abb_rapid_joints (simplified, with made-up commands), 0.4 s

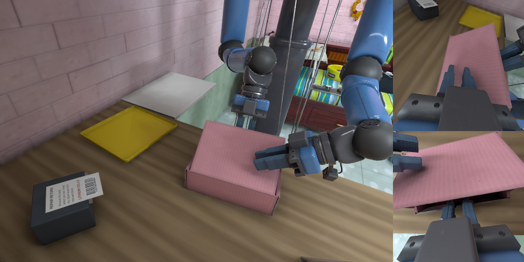R joints -27 -5 114 -11 -86 25, 458 -70 908, 42 1 -91, 1 -100 0, 20. L joints -4 20 72 57 -87 -85, 559 -9 934, 1 -84 -54, -100 -2 0, 20. Torso joints 743. Base. Camera 992 -31 1300, -77 -26 -58, -35 93 5
T_ROB_R: MoveAbsJ [-27.0,-4.7,113.8,-10.8,-86.5,24.8], v10, fine, tool0;
T_ROB_R: g_MoveTo 20.3;
T_ROB_L: MoveAbsJ [-4.5,19.9,72.5,57.0,-86.8,-85.0], v10, fine, tool0;
T_ROB_L: g_MoveTo 20.2;
Set_torso [743.0];
Set_base [0.0,0.0,0.0];

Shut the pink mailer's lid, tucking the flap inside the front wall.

T_ROB_R: MoveAbsJ [-27.6,-6.0,113.3,-11.1,-84.7,25.8], v30, fine, tool0;
T_ROB_L: MoveAbsJ [-6.7,18.9,74.0,50.3,-86.0,-82.8], v80, fine, tool0;
T_ROB_L: g_MoveTo 20.3;
Set_base [0.1,-0.1,0.0];
